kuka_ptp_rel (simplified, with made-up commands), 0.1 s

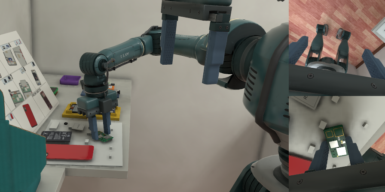R joints 64 83 -74 113 -91 87 100, 344 -394 23, -12 4 -99, -93 -35 10, 35. L joints 127 16 -89 94 -53 98 -99, 353 8 322, 0 0 -100, 0 -100 0, 110. Torso joints 396. Camera 626 395 421, -44 -84 -31, -89 44 8

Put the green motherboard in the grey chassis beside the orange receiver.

R: PTP_REL {A1 0.72, A2 0.62, A3 0.94, A4 -0.08, A5 0.82, A6 1.58, A7 -4.21}
R: GRIP(32.4)
